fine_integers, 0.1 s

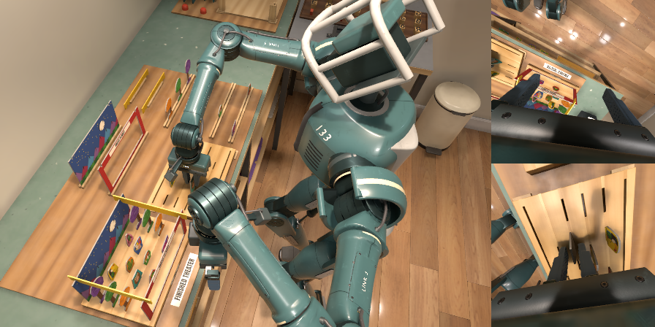R 448 -9 77, 0 0 -100, 97 -25 0, 19. L 350 327 328, 0 0 -100, 0 100 0, 110. Base. Camera 314 617 1046, -2 -58 -81, -100 -1 4
44801,-895,7706,-24855,-19173,16,1909,35000,32680,32753,20,-31414,8,11000,0,0,0

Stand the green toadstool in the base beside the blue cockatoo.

44801,-895,8106,-24856,-19176,14,1902,35000,32677,32754,18,-31415,8,11000,-22,-12,0
